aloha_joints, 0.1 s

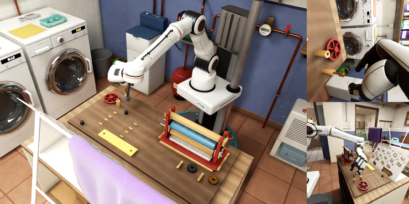R joints -6 28 82 -90 118 20, 568 -127 136, -63 -33 -70, 46 -89 0, 21, tips 21 37 176, 22 97 178, 9 62 105, -14 57 94, -31 56 84. Torso joints 385. Base. Camera 1182 786 909, -51 -57 -64, -76 65 2
[-0.113, 0.483, 1.437, -1.572, 2.062, 0.354, 0.15, 0.021, 0.037, 0.176, 0.022, 0.097, 0.178, 0.009, 0.062, 0.105, -0.014, 0.057, 0.094, -0.031, 0.056, 0.084, 0.385, 0.000, 0.000, 0.000]

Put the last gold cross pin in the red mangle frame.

[-0.112, 0.494, 1.446, -1.560, 2.043, 0.379, 0.15, 0.021, 0.038, 0.176, 0.021, 0.095, 0.178, 0.009, 0.061, 0.105, -0.014, 0.057, 0.094, -0.030, 0.056, 0.084, 0.385, 0.000, 0.000, 0.000]
